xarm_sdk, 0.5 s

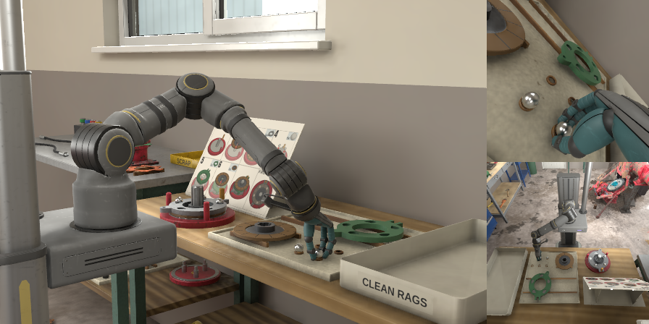R 457 -240 21, 0 0 -100, 100 -2 0, 16, tips 12 24 104, 20 53 106, 5 53 105. Base. Camera -529 -1175 460, 63 76 -17, 77 -64 0
arm.set_servo_cartesian([456.8, -239.7, 21.3, -179.9, -0.1, 88.7])
arm.set_gripper_position(168)
arm.move_thumb(12.3, 24.5, 104.3)
arm.move_index(19.9, 53.0, 105.6)
arm.move_middle(5.5, 53.1, 104.9)
base.move(0.0, 0.0, 0.0)

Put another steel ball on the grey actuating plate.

arm.set_servo_cartesian([455.1, -223.8, 64.1, -179.9, 0.0, 89.7])
arm.set_gripper_position(136)
arm.move_thumb(13.3, 26.9, 104.2)
arm.move_index(19.8, 51.7, 105.4)
arm.move_middle(5.5, 52.4, 104.3)
base.move(0.1, 0.0, 0.0)
